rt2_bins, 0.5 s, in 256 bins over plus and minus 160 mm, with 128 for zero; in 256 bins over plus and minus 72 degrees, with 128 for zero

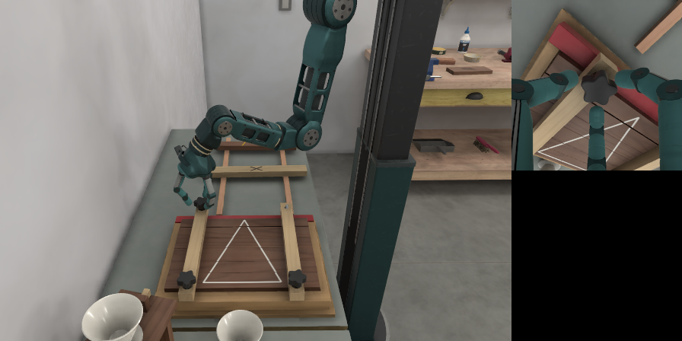R 428 148 112, -1 1 -100, -99 -17 0, 46, tips 0 -31 152, 27 16 152, -27 16 152. Base. Camera 286 1035 739, -1 -86 -52, -100 2 -1

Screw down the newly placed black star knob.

0 128 127 126 128 128 128 175 128 128 128 128 128 128 128 128 128 128 128 128
